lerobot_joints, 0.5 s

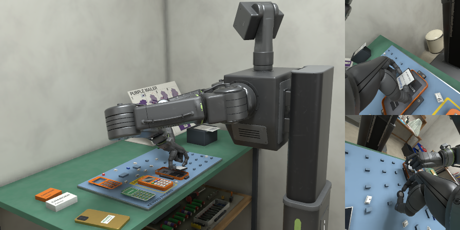R joints 78 26 -94 81 119 -75 -87, 462 -36 45, 0 0 -100, -70 71 0, 8, tips 14 24 91, 15 52 92, 5 37 55, -8 35 49, -18 34 44. L joints 84 46 -107 118 104 -48 -39, 350 69 37, -11 7 -99, 22 97 4, 21, tips 13 -16 91, 14 -61 92, 5 -38 52, -8 -36 47, -18 -36 42. Torso joints 730. Base. Camera -352 1107 545, 56 -80 -23, -82 -57 -3
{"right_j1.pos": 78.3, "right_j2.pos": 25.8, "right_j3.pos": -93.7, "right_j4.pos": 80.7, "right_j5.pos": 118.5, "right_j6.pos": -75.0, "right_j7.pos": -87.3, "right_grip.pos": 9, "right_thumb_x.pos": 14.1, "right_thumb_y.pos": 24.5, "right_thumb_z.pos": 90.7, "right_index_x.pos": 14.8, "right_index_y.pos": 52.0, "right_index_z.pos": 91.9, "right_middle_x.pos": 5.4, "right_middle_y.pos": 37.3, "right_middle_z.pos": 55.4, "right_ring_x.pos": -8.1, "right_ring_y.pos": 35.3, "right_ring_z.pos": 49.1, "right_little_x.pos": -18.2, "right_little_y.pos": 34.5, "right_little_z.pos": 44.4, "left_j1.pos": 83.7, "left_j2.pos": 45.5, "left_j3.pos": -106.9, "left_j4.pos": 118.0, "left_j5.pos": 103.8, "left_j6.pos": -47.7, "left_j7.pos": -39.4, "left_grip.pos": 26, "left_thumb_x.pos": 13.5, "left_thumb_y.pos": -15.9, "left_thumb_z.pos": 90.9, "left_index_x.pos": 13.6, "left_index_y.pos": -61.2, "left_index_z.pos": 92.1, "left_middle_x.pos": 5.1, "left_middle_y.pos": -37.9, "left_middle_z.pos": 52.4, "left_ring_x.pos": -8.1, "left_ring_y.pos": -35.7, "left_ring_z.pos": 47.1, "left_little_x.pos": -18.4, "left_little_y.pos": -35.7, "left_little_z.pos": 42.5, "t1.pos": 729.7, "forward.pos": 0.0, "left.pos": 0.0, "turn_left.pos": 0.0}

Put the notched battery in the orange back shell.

{"right_j1.pos": 78.4, "right_j2.pos": 25.8, "right_j3.pos": -93.6, "right_j4.pos": 80.6, "right_j5.pos": 118.6, "right_j6.pos": -75.1, "right_j7.pos": -87.3, "right_grip.pos": 0, "right_thumb_x.pos": 14.3, "right_thumb_y.pos": 27.4, "right_thumb_z.pos": 89.6, "right_index_x.pos": 15.0, "right_index_y.pos": 48.9, "right_index_z.pos": 90.6, "right_middle_x.pos": 5.4, "right_middle_y.pos": 37.3, "right_middle_z.pos": 55.8, "right_ring_x.pos": -8.1, "right_ring_y.pos": 35.4, "right_ring_z.pos": 49.2, "right_little_x.pos": -18.1, "right_little_y.pos": 34.5, "right_little_z.pos": 44.6, "left_j1.pos": 82.3, "left_j2.pos": 50.5, "left_j3.pos": -108.8, "left_j4.pos": 119.2, "left_j5.pos": 100.5, "left_j6.pos": -40.7, "left_j7.pos": -31.5, "left_grip.pos": 8, "left_thumb_x.pos": 13.5, "left_thumb_y.pos": -23.4, "left_thumb_z.pos": 88.7, "left_index_x.pos": 14.8, "left_index_y.pos": -52.9, "left_index_z.pos": 89.4, "left_middle_x.pos": 5.1, "left_middle_y.pos": -37.9, "left_middle_z.pos": 52.3, "left_ring_x.pos": -8.2, "left_ring_y.pos": -34.9, "left_ring_z.pos": 47.7, "left_little_x.pos": -18.2, "left_little_y.pos": -35.7, "left_little_z.pos": 42.4, "t1.pos": 729.2, "forward.pos": -0.1, "left.pos": 0.1, "turn_left.pos": 0.0}
